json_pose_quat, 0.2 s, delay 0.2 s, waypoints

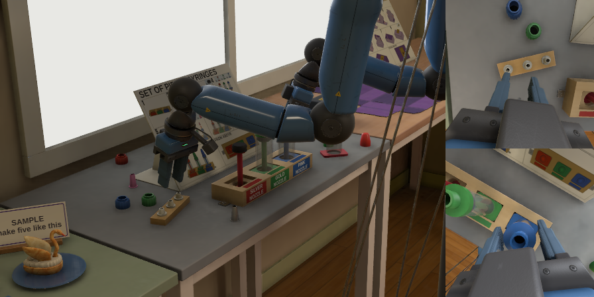R 416 -36 983, 30 26 -92, 65 -76 0, 61. L 465 379 963, 30 -4 -95, -10 -99 1, 34. Base. Camera -575 1489 1554, 59 -74 -33, -79 -61 -3
{"right": {"position": [0.416, -0.036, 0.983], "rotation": [0.071, -0.919, -0.337, -0.191], "gripper": 0.061}, "left": {"position": [0.465, 0.379, 0.963], "rotation": [0.015, 0.987, -0.049, 0.154], "gripper": 0.034}, "base": [0.000, 0.000, 0.000]}

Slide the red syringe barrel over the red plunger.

{"right": {"position": [0.416, -0.036, 0.988], "rotation": [0.070, -0.918, -0.336, -0.198], "gripper": 0.063}, "left": {"position": [0.467, 0.383, 0.962], "rotation": [0.015, 0.987, -0.052, 0.154]}}
